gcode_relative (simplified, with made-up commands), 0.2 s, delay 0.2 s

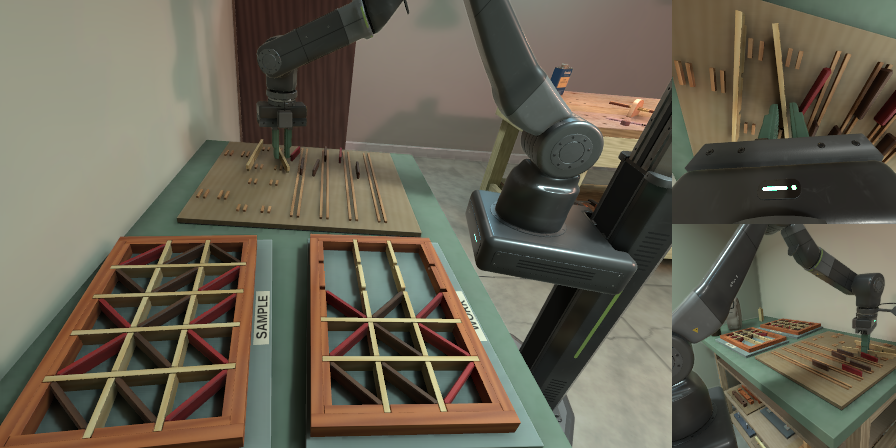R 666 -18 34, 0 0 -100, -87 -50 0, 16. Camera 388 796 368, 13 -84 -53, -98 -20 8

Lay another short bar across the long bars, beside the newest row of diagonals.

G91 G1 X0.0 Y0.0 Z0.6 A0.0 B0.0 C0.0 S0.0
